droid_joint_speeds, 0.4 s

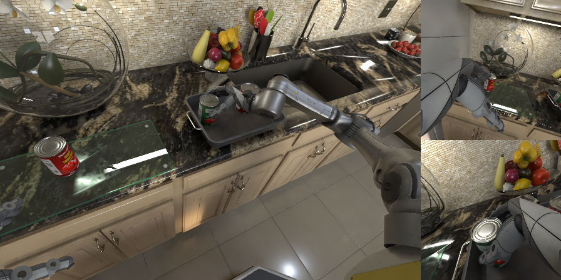R joints -12 62 23 115 -147 55 -81, 568 -545 96, 75 27 -60, 39 -92 8, 85, tips 10 0 134, 25 102 136, 7 101 135, -11 101 131. L joints 57 46 -28 91 -94 54 -142, 671 37 258, -8 -75 -65, -95 26 -18, 104, tips 9 10 133, 25 -112 135, 6 -113 135, -11 -113 131. Torso joints 726. Camera 431 53 619, 12 -63 -77, -94 -31 11

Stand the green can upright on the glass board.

[0.02, -0.01, -0.03, -0.01, -0.02, -0.01, 0.00, 0.38, -0.001, 0.024, 0.000, -0.001, -0.012, 0.000, 0.000, -0.007, -0.001, 0.000, 0.000, 0.000, 0.00, 0.00, 0.00, 0.00, 0.00, 0.00, 0.00, 0.00, 0.000, 0.000, 0.000, 0.000, 0.000, 0.000, 0.000, 0.000, 0.000, 0.000, 0.000, 0.000, 0.000]
